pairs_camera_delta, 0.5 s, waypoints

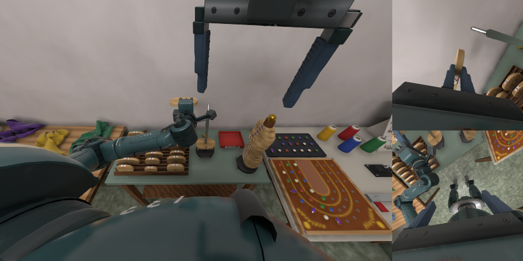R 67 -58 184, 0 69 72, 95 23 -22, 110. L -34 -105 533, -1 -54 84, 1 84 54, 14. Base. Head 18 46. Camera 1433, 0 -69 -72

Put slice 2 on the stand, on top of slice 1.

R: position x=+0 y=+0 z=+0 | L: position x=+107 y=-3 z=-5 rotation rx=+13.2 ry=-0.5 rz=-0.1 grip=-5 | base forward=+0 left=+0 turn_left=+0.0
